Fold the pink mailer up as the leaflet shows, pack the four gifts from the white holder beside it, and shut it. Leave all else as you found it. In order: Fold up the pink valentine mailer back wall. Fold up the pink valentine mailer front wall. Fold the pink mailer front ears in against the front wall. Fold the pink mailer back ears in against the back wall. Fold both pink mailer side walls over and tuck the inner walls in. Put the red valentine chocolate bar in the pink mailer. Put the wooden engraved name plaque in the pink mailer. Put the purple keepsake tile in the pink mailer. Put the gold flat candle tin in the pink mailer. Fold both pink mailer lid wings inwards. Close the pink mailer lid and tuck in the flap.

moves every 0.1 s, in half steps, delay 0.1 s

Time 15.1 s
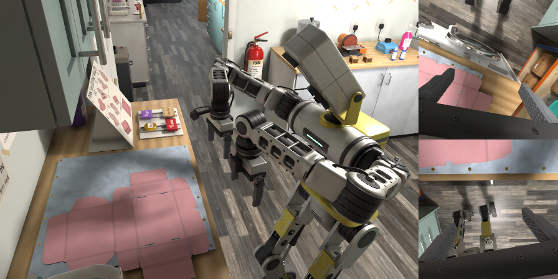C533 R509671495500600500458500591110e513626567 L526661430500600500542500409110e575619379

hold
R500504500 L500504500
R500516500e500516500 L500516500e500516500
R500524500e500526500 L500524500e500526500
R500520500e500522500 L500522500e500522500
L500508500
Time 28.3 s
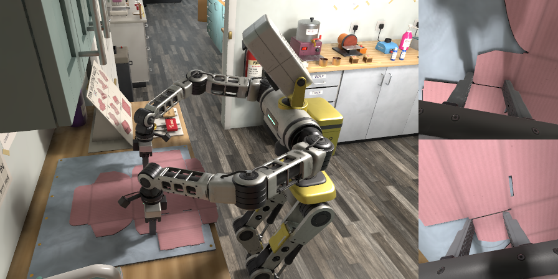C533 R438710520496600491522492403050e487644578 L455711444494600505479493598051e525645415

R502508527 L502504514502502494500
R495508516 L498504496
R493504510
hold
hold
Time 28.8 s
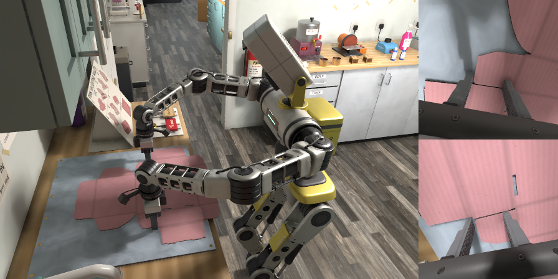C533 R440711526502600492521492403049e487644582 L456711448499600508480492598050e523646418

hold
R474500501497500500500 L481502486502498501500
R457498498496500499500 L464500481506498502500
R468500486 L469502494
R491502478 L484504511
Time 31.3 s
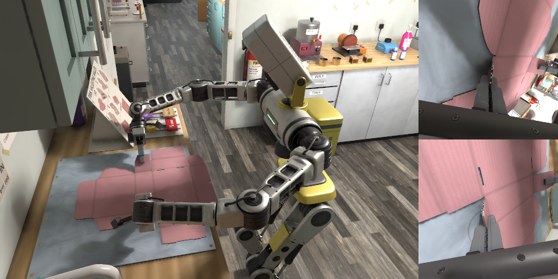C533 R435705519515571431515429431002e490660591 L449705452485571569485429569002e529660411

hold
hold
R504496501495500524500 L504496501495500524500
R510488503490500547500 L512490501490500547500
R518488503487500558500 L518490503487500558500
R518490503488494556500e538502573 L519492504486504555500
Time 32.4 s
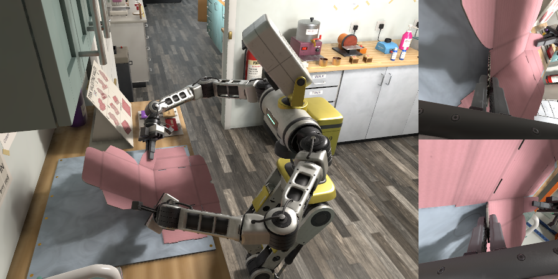C533 R442702521499561420573446458007e499665610 L456702452467560572549445568006e546665399

R507512508500430557500 L509512494476572555500
R502510504496430559500 L502510497480568557500e474504518
R499506502494434561500 L498506499481566558500
R500502497496438565500 L498502503480562560500
R499502494500444567500 L499500504476556562500
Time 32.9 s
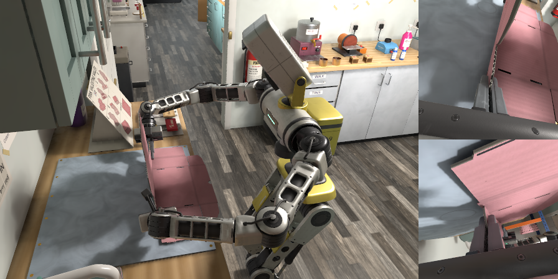C533 R443704524515560421599494514003e497669605 L458704450481560578596494528002e541668403

R502498491503446570500 L500498507470552563500
R502496491507448570500 L500496510464552561500
R503492490514450568500 L499494512458550556500
R504492488521452568500e495470504 L499492514453548552500
R508490486526458569500 L501492516449544552500
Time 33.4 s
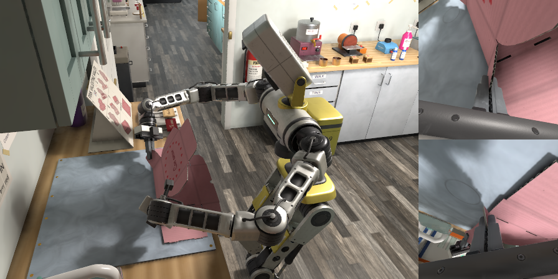C533 R443703523511572432560550563002e495668603 L459703451482572567580550468002e540667404

R511490486527464570500 L505492516446538555500
R514494488526472575500 L511496516447528558500
R517496490523480572500 L514498515450520557500
R512498494512490547500 L509500512470510537500
hold
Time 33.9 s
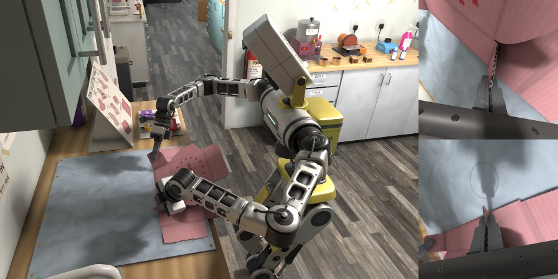C533 R447701521477583450504552585002e497661609 L461701455459583537538553424002e546663399

R498506496 L498508503
L499508502499500504500
hold
hold
hold
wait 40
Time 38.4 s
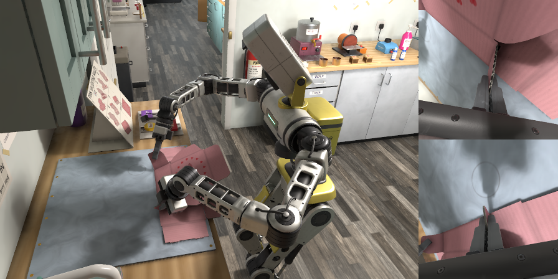C533 R447701521476583450503552586002e498660610 L461701455457583536537552423002e546662398

hold
R490506500490506473500 L492508497518492479500
R482506504480516443500 L484508491539484454500
R479506504474526431500 L483508490550474447500
R486506505475532434500 L490508490550468450500
R492506504475538436500 L496506492549462452500
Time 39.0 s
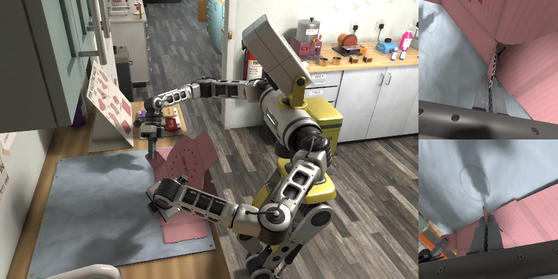C533 R444702522501580440536555575002e495663605 L459702452477581555564555446002e541664402

R495506504477542438500 L496506495546456452500
R498506503481546438500 L497506498543454450500
R500504500487548438500 L498504499537452448500
R501502498494548438500 L500502503532452444500e500498500
R504502498498548439500 L502502504526450445500
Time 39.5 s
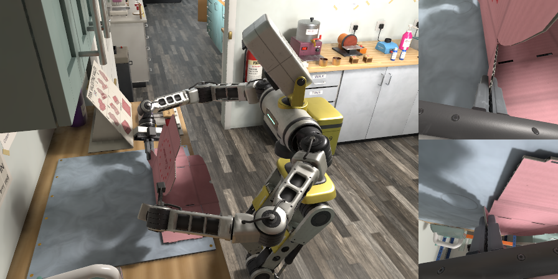C533 R442704524514565426587527541002e496668603 L458704450483565574596527498002e540668404

R510500497498558456500 L507500508518442459500
R518500496496566475500 L514500511512434477500
R525498494496566489500e545482576 L519498514507434490500
R523496492497562498500e538466563 L518498516504436498500
R516496492496540499500 L512498514503458500500
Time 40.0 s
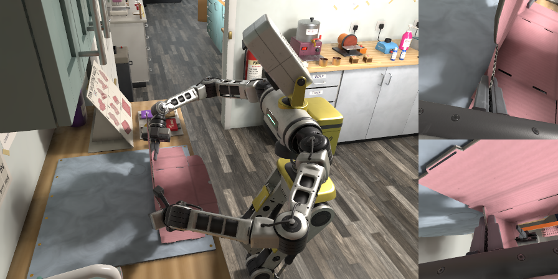C533 R445705524489563423599501486002e502667615 L461705451458563566585501553002e552666397

R501498496497494498500 L499498504503506500500
R485500496498454499500 L485500496502546497500
R478500496498438499500 L479500494503564500500
R484498495497442500522 L484498498503558500522
R494496495497466500500 L490496503503534500500
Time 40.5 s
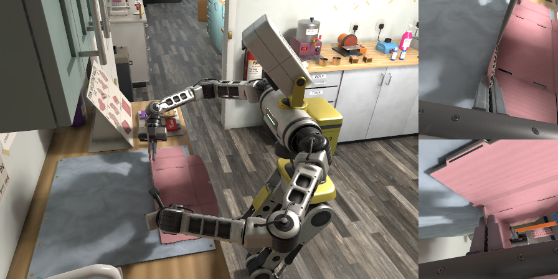C533 R443705524506563423600500508002e500667611 L459705450474562574594500533002e548667399

R500498497497488500500
hold
R499492512 L503490490
R492468541 L511466458e514478485
R491448566500500500504 L520446437500500503504e525466476
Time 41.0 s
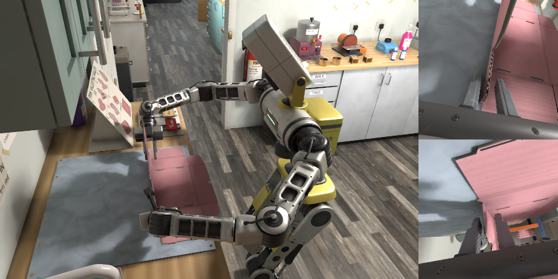C533 R443703526514562423598500518024e496667605 L459703449482562576597499524024e541667403

R504450565 L529450442e531474476
R521466548502492504508 L538468463496508502506
R541484528510468520500 L549484492483532512500
R558498513518446533503 L557496510470554523503
R562502507521438538500 L561502518465562526500
